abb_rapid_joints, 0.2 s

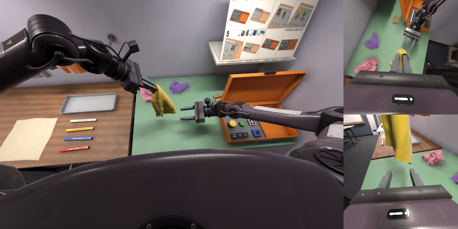R joints 49 64 -93 100 -7 35 42, 424 -100 129, 15 94 -32, 99 -16 0, 50. L joints 90 56 -79 122 -59 13 83, 442 38 352, 13 -64 -76, -98 -19 0, 8. Torso joints 797. Base. Head -6 62. Camera 120 -7 709, 47 -5 -88, -10 -99 0
T_ROB_R: MoveAbsJ [49.0,64.2,-93.3,99.8,-7.1,34.9,42.3], vmax, fine, tool0;
T_ROB_R: g_MoveTo 50.3;
T_ROB_L: MoveAbsJ [89.9,55.7,-78.9,121.6,-59.1,12.9,83.0], vmax, fine, tool0;
T_ROB_L: g_MoveTo 8.4;
Set_torso [796.9];
Set_base [0.0,0.0,0.0];
Set_head [-5.8,61.8];

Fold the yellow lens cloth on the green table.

T_ROB_L: g_MoveTo 4.2;
Set_base [0.1,-0.2,0.0];
